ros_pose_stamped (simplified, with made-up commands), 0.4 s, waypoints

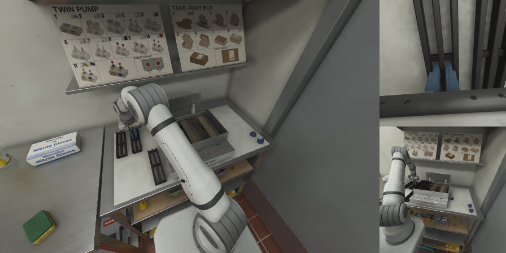R 651 248 929, 0 0 -100, -4 100 0, 9. Base. Camera 1 121 1542, 68 -25 -68, -35 -94 0
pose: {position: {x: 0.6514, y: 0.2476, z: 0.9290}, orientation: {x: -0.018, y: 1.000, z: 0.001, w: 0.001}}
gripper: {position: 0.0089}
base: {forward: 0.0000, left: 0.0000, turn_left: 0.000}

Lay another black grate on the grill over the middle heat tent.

pose: {position: {x: 0.6500, y: 0.2461, z: 0.9376}, orientation: {x: -0.018, y: 1.000, z: -0.002, w: 0.000}}
gripper: {position: 0.0000}
base: {forward: 0.0001, left: 0.0000, turn_left: 0.000}
